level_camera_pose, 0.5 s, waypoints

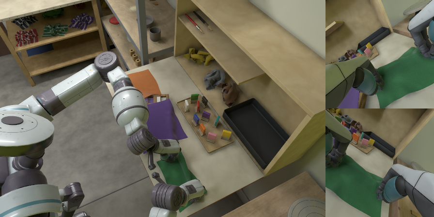R 107 1061 342, 1 100 0, 90 -1 43, 0, tips 18 52 154, 26 64 155, 6 60 154. L 26 1064 516, 0 100 0, -90 0 -44, 0, tips 20 -53 153, 30 -63 155, 6 -61 153. Base. Camera 1088, 0 80 61, 100 0 0
R527765335501600500590499543000t500500500i500500500m500500500 L507766379500600500410500456000t500500500i500500500m500500500 B500500500

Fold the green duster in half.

R527762335500600500590500543000t502496499i504505500m500508501 L507763379499600500410499456000t501506500i500494500m500493501
